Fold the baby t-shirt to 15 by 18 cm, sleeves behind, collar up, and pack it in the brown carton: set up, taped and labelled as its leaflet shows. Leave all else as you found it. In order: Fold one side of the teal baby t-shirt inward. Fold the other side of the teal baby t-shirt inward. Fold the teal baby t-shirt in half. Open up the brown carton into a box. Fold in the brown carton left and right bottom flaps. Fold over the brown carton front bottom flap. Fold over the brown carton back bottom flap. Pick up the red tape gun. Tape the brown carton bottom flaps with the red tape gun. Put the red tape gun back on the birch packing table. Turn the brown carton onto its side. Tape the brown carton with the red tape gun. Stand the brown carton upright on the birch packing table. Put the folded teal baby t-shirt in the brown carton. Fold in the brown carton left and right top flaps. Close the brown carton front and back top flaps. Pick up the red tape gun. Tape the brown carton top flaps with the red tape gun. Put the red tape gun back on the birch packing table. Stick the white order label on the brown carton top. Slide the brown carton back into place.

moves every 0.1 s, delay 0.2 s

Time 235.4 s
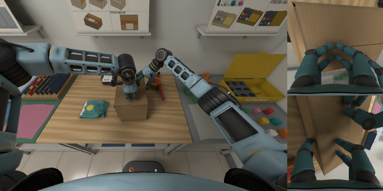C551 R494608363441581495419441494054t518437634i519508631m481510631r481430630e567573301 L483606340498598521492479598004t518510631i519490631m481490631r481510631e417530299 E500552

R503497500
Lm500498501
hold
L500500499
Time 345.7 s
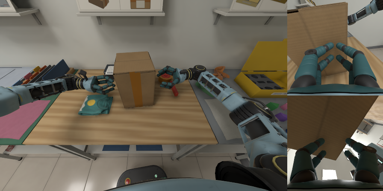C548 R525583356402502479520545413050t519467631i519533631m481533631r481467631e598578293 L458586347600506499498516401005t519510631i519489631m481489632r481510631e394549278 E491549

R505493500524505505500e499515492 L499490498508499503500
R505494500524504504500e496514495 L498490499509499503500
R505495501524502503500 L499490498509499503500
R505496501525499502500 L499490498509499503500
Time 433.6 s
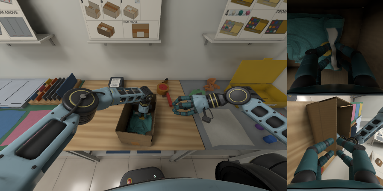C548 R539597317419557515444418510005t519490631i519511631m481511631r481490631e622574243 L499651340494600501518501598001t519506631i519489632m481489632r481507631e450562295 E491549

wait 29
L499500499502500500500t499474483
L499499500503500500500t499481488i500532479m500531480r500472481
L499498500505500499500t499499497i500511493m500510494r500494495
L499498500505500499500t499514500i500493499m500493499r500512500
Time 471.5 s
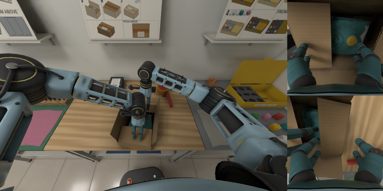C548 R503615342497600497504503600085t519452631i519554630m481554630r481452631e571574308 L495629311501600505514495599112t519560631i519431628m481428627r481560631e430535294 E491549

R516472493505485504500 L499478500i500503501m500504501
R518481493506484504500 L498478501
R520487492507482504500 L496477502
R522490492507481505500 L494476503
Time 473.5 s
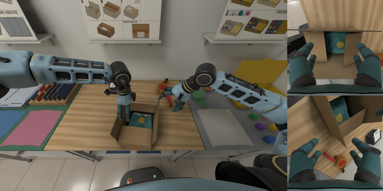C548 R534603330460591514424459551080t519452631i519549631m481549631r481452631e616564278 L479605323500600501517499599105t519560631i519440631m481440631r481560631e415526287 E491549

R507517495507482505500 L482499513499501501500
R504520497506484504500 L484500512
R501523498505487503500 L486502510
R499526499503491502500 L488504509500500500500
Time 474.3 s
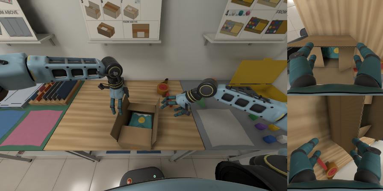C548 R538617329449585510417448520080t519452631i519549631m481549631r481452631e620562269 L470606331500600499518501598105t519560631i519440631m481440631r481560631e411529286 E491549

hold
hold
hold
hold
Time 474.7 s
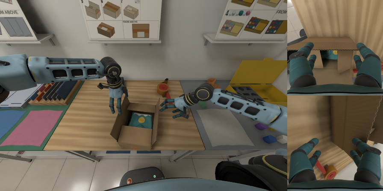C548 R537622329447584509417446515080t519452631i519549631m481549631r481452631e620564270 L468607333500600499518501598105t519560631i519440631m481440631r481560631e411530286 E491549

hold
hold
R498499500
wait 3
R499499498 L498500495
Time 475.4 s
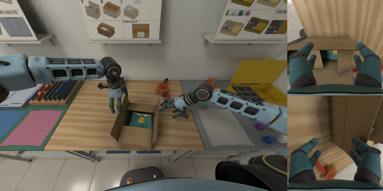C548 R537622329447584509417446515080t519452631i519549631m481549631r481452631e620565270 L468607333500600499518501598105t519560631i519440631m481440631r481560631e411530287 E491549

R499499497 L498500491
R498500496 L497499487
R498500495 L497499484
R498500495 L497500483
R498500494 L497500483
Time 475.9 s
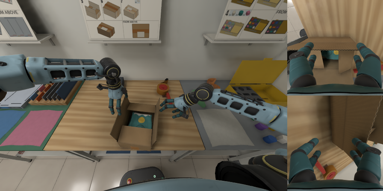C548 R537622329447584510417446515080t519452631i519549631m481549631r481452631e620565270 L468607331500600499518501598105t519560631i519440631m481440631r481560631e410530286 E491549

R498500494 L497501485500499500500
R498500494 L498502487
R498500494 L498507491
R497500494 L499512493e501502501
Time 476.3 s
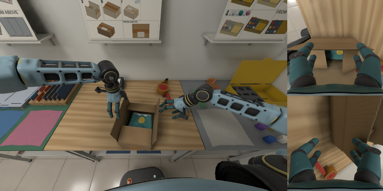C548 R536622327447584509417446515080t519452631i519549631m481549631r481452631e620564270 L467607326500600499518501598105t519560631i519440631m481440631r481560631e407529284 E491549

R497500494 L500517495e503504503
R497500494 L500519496
R498500494 L500519497
R498500494 L500518498
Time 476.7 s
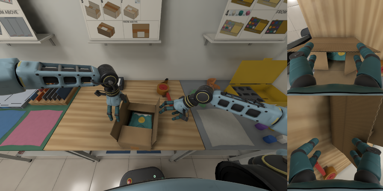C548 R536623326447584510417446515080t519452631i519549631m481549631r481452631e620564269 L467610324500600499517501598105t519560631i519440631m481440631r481560631e407529284 E491549

R498500493 L501518498
R497500493500499500500 L501517498
R498500494 L501516498
R498500495 L501514499
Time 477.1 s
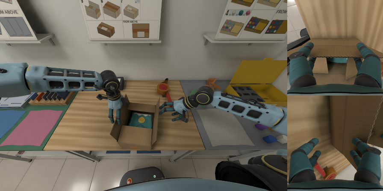C548 R535623324447584510417446515080t519452631i519549631m481549631r481452631e621563269 L467616324500600499517501598105t519560631i519440631m481440631r481560631e408532285 E491549

R498500496 L501512499
R498500496 L501509499
hold
hold
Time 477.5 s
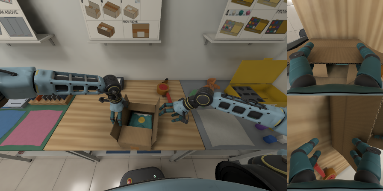C548 R535623323447584509417446514080t519452631i519549631m481549631r481452631e621563268 L468621323500600499518501598105t519560631i519440631m481440631r481560631e409534287 E491549

hold
hold
L500501499
R499499499 L500502499
L500504499
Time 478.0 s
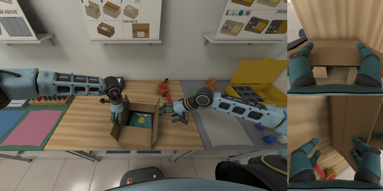C548 R534623322447584509417446514080t519452631i519549631m481549631r481452631e621563268 L468623323500600499517501598105t519560631i519440631m481440631r481560631e409535287 E491549

L500505499
R498499499 L500507499
L500507498
R498499499 L500508498
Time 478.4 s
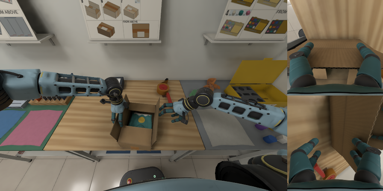C548 R534623322447584509417446514080t519452631i519549631m481549631r481452631e621563268 L468624323500600499517501598105t519560631i519440631m481440631r481560631e410535287 E491549

R498499499 L500507498
L500508499
R498499499 L500507499
L500507499
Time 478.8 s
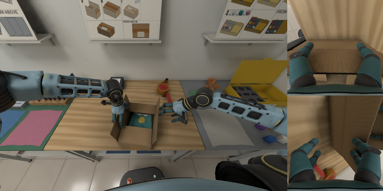C548 R534623322447584509417446514080t519452631i519549631m481549631r481452631e621563269 L469626323500600499517501598105t519560631i519440631m481440631r481560631e410536288 E491549

R498499499 L500507499
L500507499
R498499499 L500507498
L500506498r500501500
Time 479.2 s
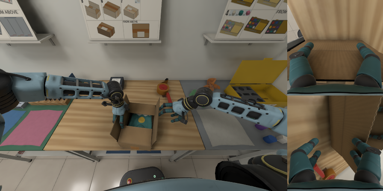C548 R533623322447584509417446514080t519452631i519549631m481549631r481452631e621564269 L469629323500600499517501598105t519560631i519440631m481440631r481560631e411538289 E491549

hold
hold
hold
hold
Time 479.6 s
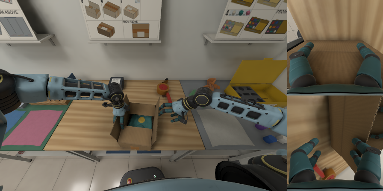C548 R533623322447584509417446514080t519452631i519548631m481548631r481452631e620564269 L469631323500600499517501598105t519560631i519440631m481440631r481561631e411539289 E491549

R498499499 L500500499
R496499499 L501500499
R494498500 L502500499
R492498500e497501507 L503501499r500499499
R492498500e496503507 L503501498
R491498500 L503501498
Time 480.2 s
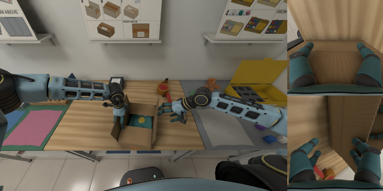C548 R532622322447584509417446514079t519452631i519548631m481548631r481452631e620564269 L469631323500600499517501598105t519560631i519440631m481439631r481561631e411539289 E491549

R491498500 L503500498r500499500
R491498500 L503500498
R491498500i500502500 L503500498r500499501
R491499500i500503500m500503500
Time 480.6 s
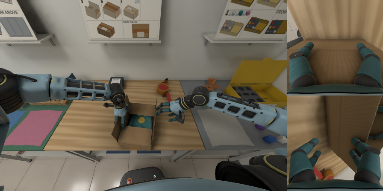C548 R530622323447584509417446514078t519452631i519546631m481546631r481452631e619565271 L471631323500600499517501598105t519560631i519440631m481439631r481561630e412539290 E491549

R491499500 L501501499
R490500500i500504499m500504500 Lr500499501
R490500500i500505499 L500501499
R490500500m500505500
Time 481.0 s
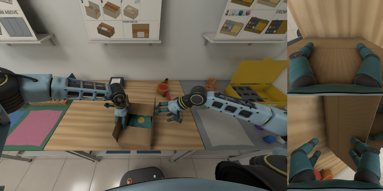C548 R527622323447584509417446514077t519452631i519546631m481546631r481452631e618567273 L471631323500600499517500598105t519560631i519440631m481439631r481561631e413539290 E491549

R490500501i500506500 Lt500500501
R490501501m500506500
R490501501
R490502500i500506500m500506500
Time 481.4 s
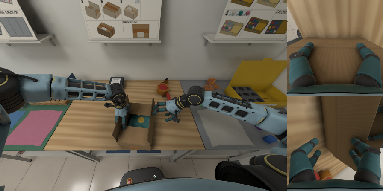C548 R525622324447584509417446514078t519452631i519546631m481546631r481452631e617569275 L471631323500600500517500599105t519561631i519440631m481439631r481561631e413539290 E491549

R491502500i500506499
R490503500m500506499
R490503500 Li500499499
R490503500m500506499 Lt500500499
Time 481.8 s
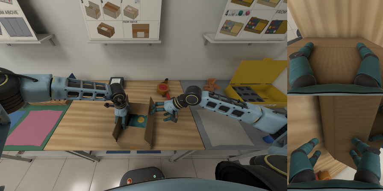C548 R523623324447584509417446514079t519452631i519548631m481547632r481452631e615571276 L471631323500600500517500599105t519561632i519440631m481439631r481561631e413539290 E491549

R490503500
R491503500m500506499
R491504500
R491504500i500506499
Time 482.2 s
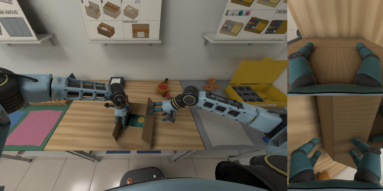C548 R520623325447584509417446514079t519452631i519548631m481548631r481452631e614573278 L471631323500600500517500599105t519560631i519439631m481439631r481561631e413539290 E491549

R491504500m500506499
R491504500m500506499 Li500500501
R491505500
R492505500i500504500
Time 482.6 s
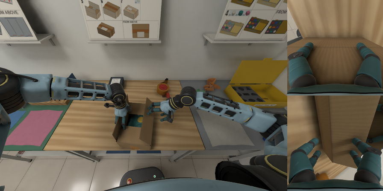C548 R518625325447584509417446514081t519452631i519549631m481549631r481452631e612574279 L471631323500600500517500599105t519560631i519439630m481439631r481561631e413539290 E491549

R494504500
Ri500503500m500503500
R497501499i500502500 Lr500498500
Rm500501500 Lt499500501i500501500
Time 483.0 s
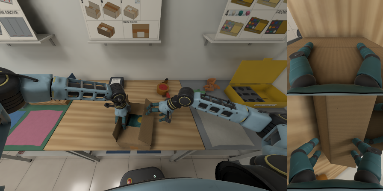C548 R517626325447584509417446514081t519452631i519550631m481551630r481452631e611576280 L471631323500600500517500599106t519561631i519439631m481439631r481561631e413539290 E491549

Rm500500501
Ri500502501m500499501
Lr500500501
R497502499i500501501m500499500
R496503499m500498500 Lt500499500
R494505499i500501500
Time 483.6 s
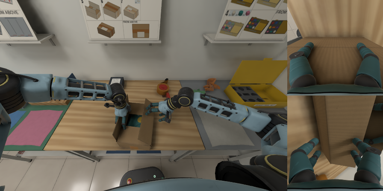C548 R516626325447584509417446514081t519452631i519550631m481551631r481452631e611576280 L471631323500600500517500599105t518561632i519440631m481439631r481559631e413539290 E491549

R493506500i500500499m500498500 Li500502500m500502500r500499500
R493506500 Lt500496501i500508502m500508502r500493501
R493507500 Lt500493502i500512503m500512503r500489502
R494507499 Lt500495501i500508502m500508502r500492501
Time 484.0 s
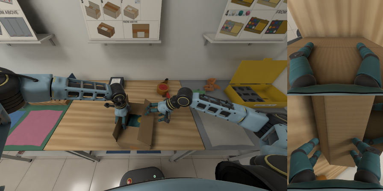C548 R515627325446584509417446514080t519452631i519549631m481549631r481452631e610577281 L471631323500600500517500599105t519561631i519440631m481440631r481560632e413539290 E491549

R494507499i500501500 Lt500498500i500502500m500502500r500497500
R494507499 Li500497499m500498499r500501499
R494507500 Lt500502500i500495499m500496499r500503500
R494507500 Lt500502500i500495499m500496500r500503500
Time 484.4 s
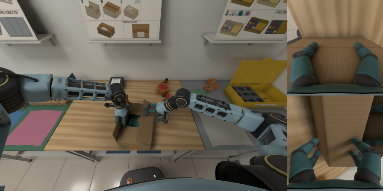C548 R513628326446584509417446514080t519452631i519548631m481548631r481452631e609578282 L472631323500600500517500599091t519556632i519449633m481448633r481553633e413539290 E491549

R494508500 Li500496499m500496499r500504499
R494508500 Lt500501499i500497499m500497499r500503499
R495508499i500500501 Lt500501499i500497499
R495508499 Lm500498500r500502500
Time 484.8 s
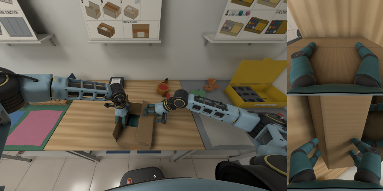C548 R512630326447584509417446514080t519452631i519549631m481547631r481452631e607580282 L471631323500600500517500599098t519558632i519444632m481444632r481556632e413539290 E491549

R495508499m500501500
R495509500 Lm500499500
R496509500 Lt500502500r500501500
R496509500m500502500 L500500499i500499500
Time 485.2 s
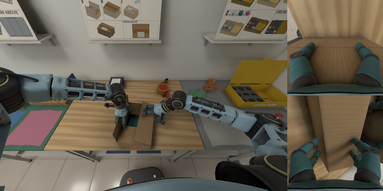C548 R511632326447584509417446514080t519452631i519549631m481547631r481452631e606581283 L471631323500600499517501599100t519558631i519442632m481441632r481558632e413539290 E491549

R496508499
R497509499
R497508499i500500499
R498507499
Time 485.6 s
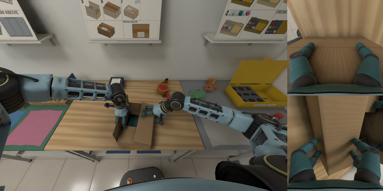C548 R510635326446584509417446514080t519452631i519548632m481548631r481452631e605583283 L472631323500600499517501599102t519560632i519441632m481441632r481559632e413539290 E491549

R498505499 Lt500499500i500501500m500501500r500499500
R499504499
hold
Rt499500500i500499501m500499501
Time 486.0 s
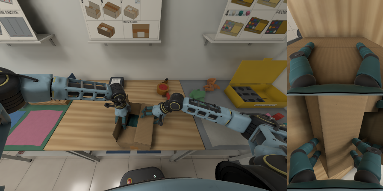C548 R509636326447584509417446514080t519452631i519549631m481549631r481452631e605583283 L472631323500600499517501599102t519560632i519441632m481441632r481559632e413539290 E491549

Lm500499500r500501500
Lt499501500i500499500
hold
Rm500498500 Lt500493501i500511501m500512501r500489501
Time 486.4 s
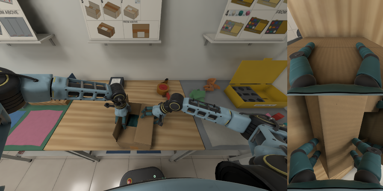C548 R509637327447584509417446514080t518452631i519548631m481549631r481452631e605584283 L472631323500600499517500599101t519559632i519442632m481442632r481558632e413539290 E491549

L499498499t500482502i500528502m500528502r500472502
R499502499 L498497499t500471501i500544498m500544497r500456498
L497496499t500470498i500545492m500545492r500455493
L497496499t500471493i500538486m500538486r500461486
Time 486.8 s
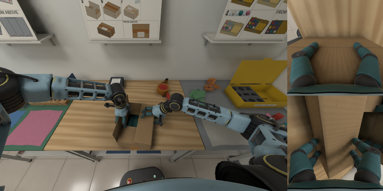C548 R509637326447584509417446514080t518452631i519548631m481549631r481452631e605584283 L471631323500600500517500599076t519548633i519457634m481457634r481545634e413539290 E491549

R499503499t501500500m500498500 L496494499t500463485i500538477m500538477r500461477
L496493500t500474490i500522488m500522488r500478487
L496492500t500490498i500503501m500509498r500491497
R499503499 L497492500t500497501i500497505m500505500r500495500
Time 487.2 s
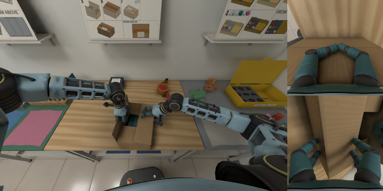C548 R509637326447584509417446514080t518452631i519548631m481549631r481452631e604584283 L471630323500600499517501598000t519511626i519502620m481495624r481506625e412539289 E491549

L498491500t500495499i500501502m500508498r500491498
R499503499t500501500 L498490500t500490497i500508498m500513494r500486494
L498490501t500487495i500512494m500518491r500481490
Rm500497500 Lt500484493i500516491m500521488r500478487
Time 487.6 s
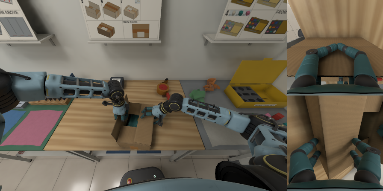C548 R509637327447584509417446514080t519452631i519548631m481549631r481452631e604584283 L470627323500600499517501598000t519510628i519499624m481495627r481506627e411537289 E491549

Lt500482490i500519487m500525484r500474483
Ri500498500 L499499499t500480488i500522484m500528480r500471480
R499500499500500500500t499500500r500501500 Lt500504502i500490506m500494503r500506503
Li500491505m500495502r500504502
hold
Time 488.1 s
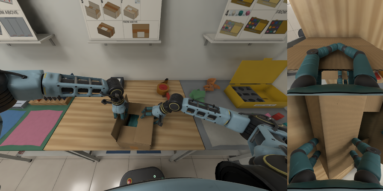C548 R509638327447584509417446514080t519452631i519548631m481548631r481452631e604584283 L469625324500600499517501598000t519509628i519500624m481496627r481506628e411536288 E491549

Ri500499501 Lt500501500i500496502m500498501
hold
Rt500501501 Lt500498499i500502499m500502499r500498499
Rm500498501 Lt500489495i500516492m500516492r500484492
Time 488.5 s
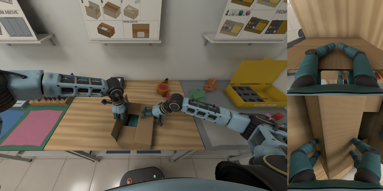C548 R509637326446584509417445514080t518451631i519548631m481548631r481451631e604584283 L469625324500600499517501598004t519513630i519492629m481491629r481509629e411536288 E491549

Lt500481490i500527483m500528483r500473483
Rt500502500i500499500r500502500 Lt500481490i500526482m500527482r500473482
Rt500501500i500497500m500495500r500504500 Lt500507503i500492504m500493503r500507503
Rt500505500i500491500m500489500r500510501 L499497500502500500500t500505502i500495502m500496502r500503501
L499494500503500499500i500495502m500496501r500503501
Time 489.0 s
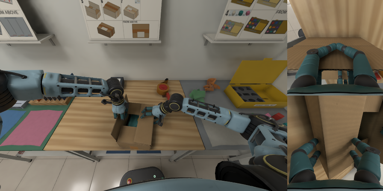C548 R509637326446584509417445514080t518452632i519548631m481548631r481451631e604584283 L469625324500600499517501598000t519508628i519498627m481496628r481506628e411536288 E491549

Rm500491500 L499491501505500499500t500496498i500505497m500506497r500494497
Rm500493500 L500489501506500499500t500488494i500517490m500517490r500482490
Rt500502500i500496500m500496500r500505500 L500487501507500499500t500481490i500526482m500527482r500473482
Rt500501500i500498500m500498500r500503500 L500487501508500498500i500522485m500524484r500475484
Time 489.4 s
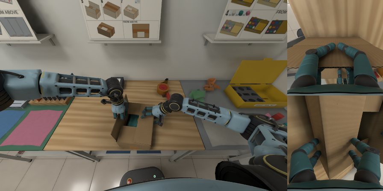C548 R509637326446584509417446514076t518453631i519546631m481545631r481454631e604584283 L469624324500600502517498598002t519512630i519494629m481493629r481508629e410535287 E491549

Rt500499500i500499500m500499500r500502500 L499486501508500498500t500489495i500516491m500518490r500482490
Ri500500501m500500501r500501500 L499486502508500499500t500491497i500513493m500516492r500484492
L499487501507500499500t500492497i500512494m500514493r500486493
Rt500499500i500501500r500501500 L499488502507500499500t500490496i500515492m500517491r500483491
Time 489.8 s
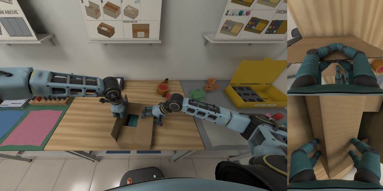C548 R509637326446584509417446514077t518453631i519546631m481545631r481453631e604584283 L470619325502599510517489598000t519508628i519498626m481495628r481505628e408532285 E491549

L499490501506500499500t500488494i500517490m500519489r500481489
Ri500501500m500502500r500499500 L499492501505500499500t500504502i500494503m500496502r500504502
Ri500501500r500498500 Lt500497500i500504499m500506498r500494498
L500497499t499490496i500513493m500516492r500484492
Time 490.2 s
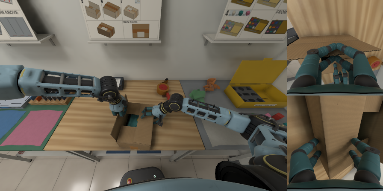C548 R509637327446584509417445514079t518452631i519547631m481546632r481453631e604584283 L470615326503598518517482597000t519508629i519498627m481495628r481505628e406530283 E491549

Rm500501500r500499500 Lt499502501i500494503m500496502r500503502
Lt500502501i500492503r500505502
Rm500501500 L499500499t500502502m500495502
Rm500501500
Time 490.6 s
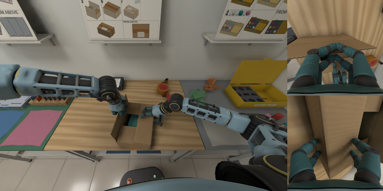C548 R509637327446584509417445514080t518452631i519548631m481548631r481452631e604584283 L470614326504598521517479596000t518509629i519497628m481494629r481506629e405529283 E491549

Rm500500499 Lr500501501
hold
L499500499
hold
Rm500499500
Ri500499500 L499500499
hold
